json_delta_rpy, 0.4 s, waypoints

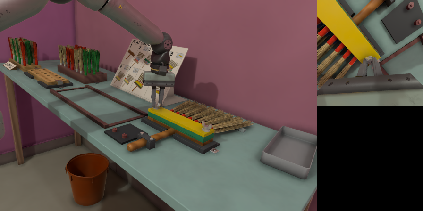R 619 310 77, 0 0 -100, -100 -8 0, 15. Camera 513 -521 373, 13 93 -34, 99 -11 8

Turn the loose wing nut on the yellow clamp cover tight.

{"arm": {"position": {"x": 0.0, "y": -0.4, "z": -1.4}, "rotation": {"roll": 0.0, "pitch": 0.0, "yaw": -1.0}, "grip": 0.48}}
